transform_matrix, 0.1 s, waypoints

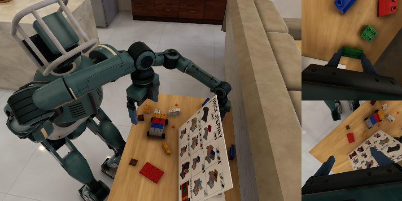R 417 15 402, 0 0 -100, 0 100 0, 110. L 562 437 31, 0 0 -100, 85 52 0, 57. Base. Camera 723 -373 929, -42 58 -70, 83 56 -3
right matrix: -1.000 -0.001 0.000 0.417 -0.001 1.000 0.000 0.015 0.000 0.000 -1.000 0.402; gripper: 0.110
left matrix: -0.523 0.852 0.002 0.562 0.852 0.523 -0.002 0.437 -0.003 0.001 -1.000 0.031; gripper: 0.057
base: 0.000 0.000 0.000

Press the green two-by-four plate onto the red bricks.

right matrix: -1.000 0.000 0.001 0.416 0.000 1.000 0.000 0.015 -0.001 0.000 -1.000 0.402
left matrix: -0.527 0.850 0.000 0.453 0.850 0.527 -0.004 0.397 -0.003 -0.002 -1.000 0.093; gripper: 0.047
base: 0.000 0.001 0.000
